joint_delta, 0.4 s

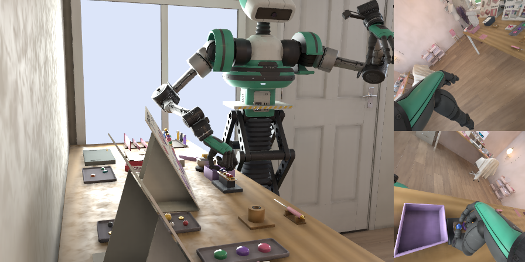R joints -5 48 -7 102 77 -62 -57, 385 -284 44, 0 0 -100, 48 88 0, 9, tips 17 30 106, 18 65 108, 7 43 73, -10 42 63, -21 39 58. L joints 55 59 -18 123 65 -106 38, 434 275 439, 0 0 -100, -100 0 0, 96, tips 15 12 123, 21 -106 124, 4 -106 125, -13 -107 122, -28 -104 102. Torso joints 340. Base. Camera 1620 -643 391, -97 21 -15, 21 98 1

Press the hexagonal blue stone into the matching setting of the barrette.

R560503497439528465467499t500500500i500499500m500500501r500499501l501500501 B500500500
